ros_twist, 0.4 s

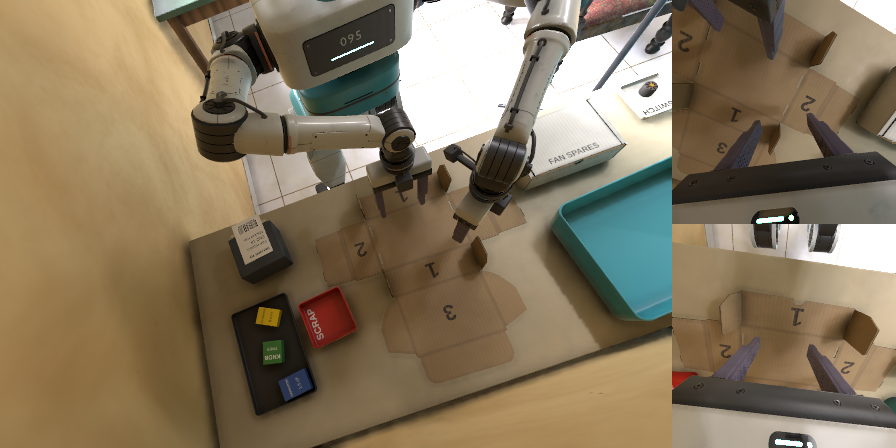R 438 -16 55, 15 -1 -99, 8 100 0, 88. L 550 98 86, 0 0 -100, -50 87 0, 84. Base. Camera 753 -166 846, -39 -2 -92, 35 92 -17

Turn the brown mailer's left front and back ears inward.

right_twist: {linear: {x: -0.163, y: 0.157, z: 0.041}, angular: {x: -0.01, y: -0.01, z: 0.00}}
right_gripper: {position: 0.044}
left_twist: {linear: {x: 0.073, y: 0.003, z: 0.012}, angular: {x: 0.00, y: 0.00, z: 1.23}}
left_gripper: {position: 0.084}
cmd_vel: {linear: {x: 0.000, y: 0.000}, angular: {z: 0.000}}
